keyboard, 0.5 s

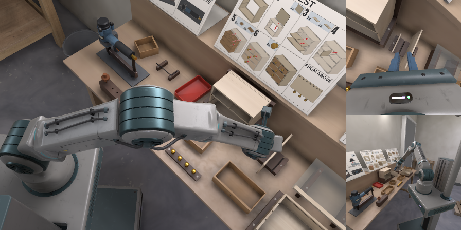R 333 869 415, 40 84 37, 91 -32 -26, 20. Base. Camera 1030, 3 86 51, 100 -4 0

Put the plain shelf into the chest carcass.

> d33 f30 s15 k5 e27 j21
